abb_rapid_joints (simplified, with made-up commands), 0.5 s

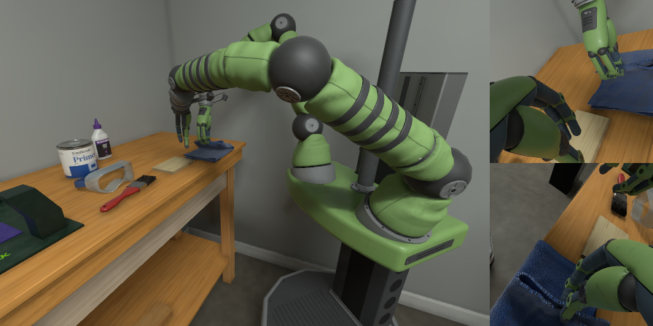R joints 19 2 -18 117 8 47 -91, 400 -505 1026, -18 -19 -96, 66 70 -27, 0, tips 15 43 145, 23 59 143, 6 58 143. L joints -18 61 47 74 -38 41 -21, 533 -315 1086, 1 -10 -100, -7 99 -10, 41, tips 15 -12 146, 23 -69 144, 6 -69 144. Torso joints 486. Camera 639 517 1324, -35 -86 -37, -93 38 1
T_ROB_R: MoveAbsJ [18.8,2.0,-18.2,116.7,8.4,47.4,-90.9], v10, fine, tool0;
T_ROB_R: g_MoveTo 0.1;
T_ROB_R: Set_thumb [14.8,43.1,144.6];
T_ROB_R: Set_index [22.8,58.6,142.8];
T_ROB_R: Set_middle [5.7,57.8,143.5];
T_ROB_L: MoveAbsJ [-18.4,60.9,46.8,74.4,-38.1,41.5,-21.0], v10, fine, tool0;
T_ROB_L: g_MoveTo 41.4;
T_ROB_L: Set_thumb [14.7,-12.4,146.5];
T_ROB_L: Set_index [23.2,-68.6,143.5];
T_ROB_L: Set_middle [6.2,-69.0,144.0];
Set_torso [485.6];

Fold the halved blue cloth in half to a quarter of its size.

T_ROB_R: MoveAbsJ [14.1,6.9,-14.6,117.1,5.1,41.6,-80.6], v150, fine, tool0;
T_ROB_R: g_MoveTo 0.0;
T_ROB_R: Set_thumb [15.9,54.0,142.8];
T_ROB_R: Set_index [22.3,54.1,141.1];
T_ROB_R: Set_middle [5.6,53.1,141.7];
T_ROB_L: g_MoveTo 41.2;
T_ROB_L: Set_index [23.2,-69.0,143.7];
T_ROB_L: Set_middle [6.1,-68.6,143.7];
